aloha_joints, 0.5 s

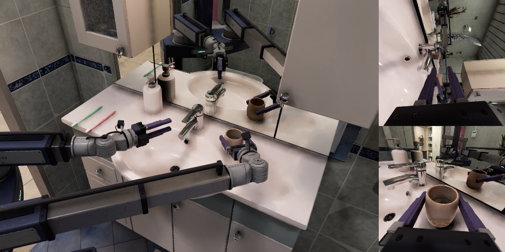R joints -1 229 229 75 -85 91, 922 80 58, 6 97 -25, 100 -6 0, 74. L joints -12 20 3 -84 -31 -5, 689 155 105, 95 31 -5, 5 2 100, 27. Torso joints 595. Camera 537 -703 804, 21 75 -63, 97 -26 1
[-0.215, 0.020, 0.003, -1.467, -0.537, -0.086, 0.34, -0.024, 0.229, 0.229, 1.314, -1.491, 1.589, 0.93, 0.595]

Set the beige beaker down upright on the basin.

[-0.215, 0.020, 0.003, -1.468, -0.537, -0.086, 0.34, -0.022, 0.229, 0.229, 1.314, -1.492, 1.590, 1.00, 0.595]
